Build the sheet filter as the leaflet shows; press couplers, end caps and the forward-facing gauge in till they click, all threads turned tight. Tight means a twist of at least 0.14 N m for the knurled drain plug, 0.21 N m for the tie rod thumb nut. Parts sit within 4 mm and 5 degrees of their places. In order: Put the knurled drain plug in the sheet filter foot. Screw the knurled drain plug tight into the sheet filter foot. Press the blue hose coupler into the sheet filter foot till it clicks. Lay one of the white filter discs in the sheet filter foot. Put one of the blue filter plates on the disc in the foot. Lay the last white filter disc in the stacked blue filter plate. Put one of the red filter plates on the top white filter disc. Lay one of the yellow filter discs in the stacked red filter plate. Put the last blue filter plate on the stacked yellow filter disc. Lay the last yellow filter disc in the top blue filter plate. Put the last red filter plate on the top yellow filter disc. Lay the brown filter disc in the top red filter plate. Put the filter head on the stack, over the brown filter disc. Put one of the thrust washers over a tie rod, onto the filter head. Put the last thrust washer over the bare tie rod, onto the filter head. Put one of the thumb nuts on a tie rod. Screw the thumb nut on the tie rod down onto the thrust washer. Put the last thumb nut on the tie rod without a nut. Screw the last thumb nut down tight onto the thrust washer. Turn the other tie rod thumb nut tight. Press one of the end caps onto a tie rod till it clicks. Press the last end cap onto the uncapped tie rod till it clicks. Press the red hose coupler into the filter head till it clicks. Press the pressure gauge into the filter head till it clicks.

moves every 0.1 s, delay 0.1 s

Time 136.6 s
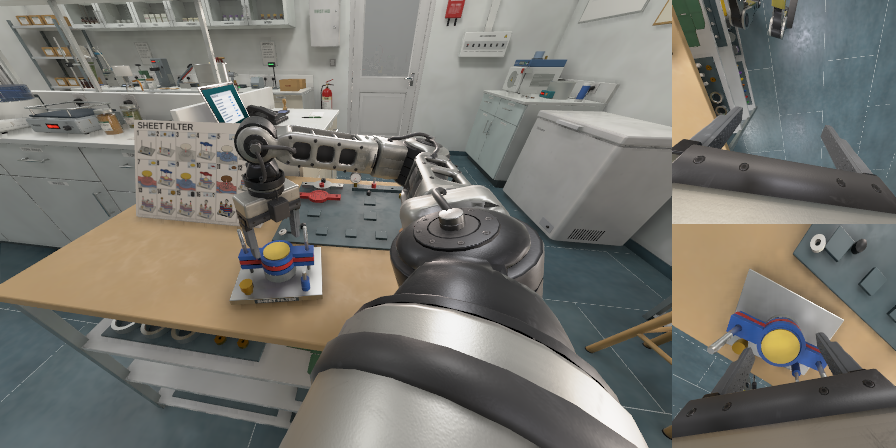C536 R465583341498600501573500569086e536543349 L388517220500600500453500412110e409495159 E438536

R510502554504503504500
R510505554505503504500
R510507554505503504500
R510507554505503504500
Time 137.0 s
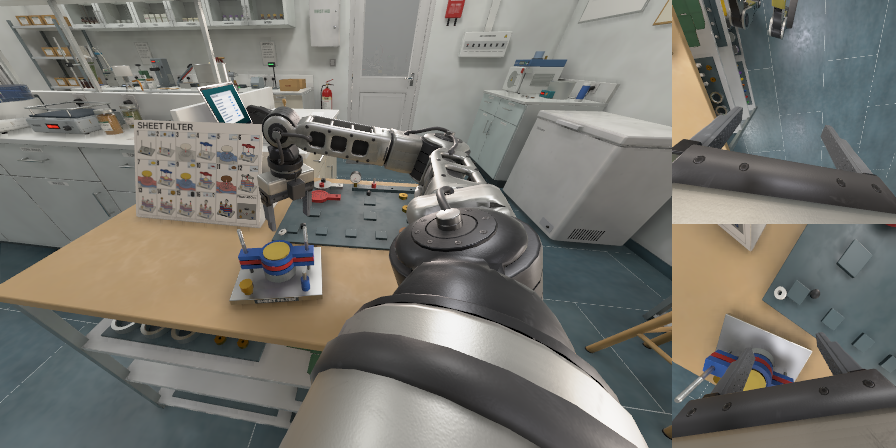C536 R469583363493599508576500565086e543540347 L388517220500600500453500412110e409495159 E438536

R511508554505503504500
R510509554506503504500
R510510554506503504500
R509510553505503504500
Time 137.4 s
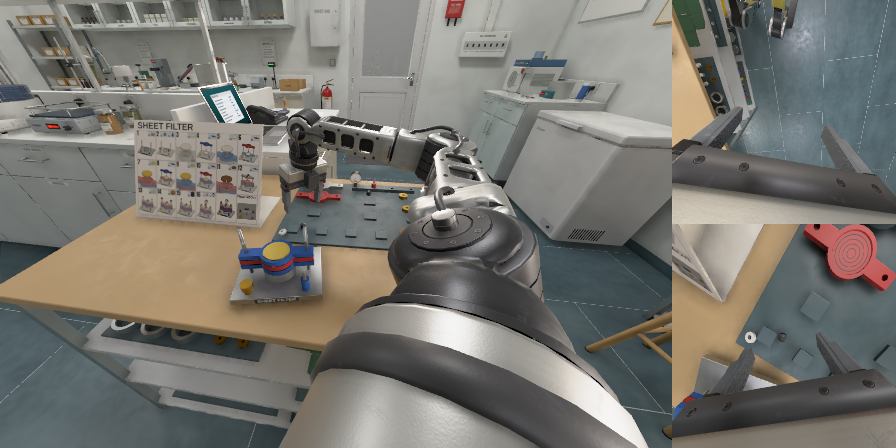C536 R474587387488598515578500562086e545540346 L388517220500600500453500412110e409495159 E438536

R509510554505503503500
R509510553506503503500
R509510552506503504500
R508508545505503503500
